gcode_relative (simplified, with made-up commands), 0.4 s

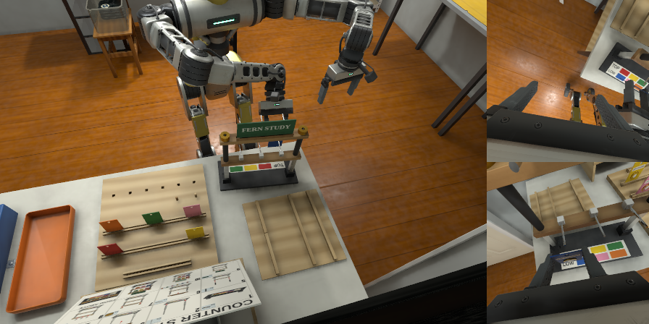R 455 62 148, 66 -18 -73, -27 -96 0, 51. L 444 278 253, 0 0 -100, 0 -100 0, 110. Base. Camera 980 -308 898, -51 24 -83, 39 92 3

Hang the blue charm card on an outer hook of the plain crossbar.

T1 G91 G1 X23.3 Y-6.0 Z-1.3 A0.0 B0.0 C0.0 S45.3
